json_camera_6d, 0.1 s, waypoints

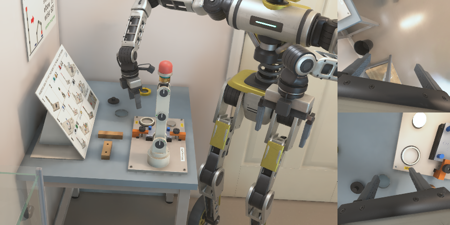R -138 -48 1713, 10 82 56, 40 49 -78, 74. L 290 55 1089, -8 86 51, 83 34 -44, 110. Base. Camera 936, 8 -86 -51
{"right": {"position": [-0.138, -0.048, 1.713], "rotation": [0.913, -0.298, 0.280, 0.398, 0.487, -0.777], "gripper": 0.074}, "left": {"position": [0.290, 0.055, 1.089], "rotation": [0.548, -0.394, 0.738, 0.833, 0.337, -0.439], "gripper": 0.110}, "base": [0.000, 0.000, 0.000]}

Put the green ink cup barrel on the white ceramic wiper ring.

{"right": {"position": [-0.173, -0.075, 1.734], "rotation": [0.888, -0.308, 0.341, 0.454, 0.468, -0.758], "gripper": 0.074}, "left": {"position": [0.290, 0.055, 1.089], "rotation": [0.548, -0.394, 0.738, 0.833, 0.337, -0.439], "gripper": 0.110}, "base": [0.000, 0.000, 0.000]}
